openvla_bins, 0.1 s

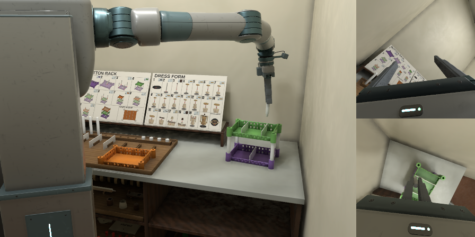R 418 -83 1514, 13 96 26, -11 28 -95, 15. L -584 -145 1470, 37 -60 71, 38 -61 -70, 128. Base. Camera 624, 0 -96 -28

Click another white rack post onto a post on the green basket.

137 132 127 128 128 128 0 128 128 128 128 128 128 255 128 128 128
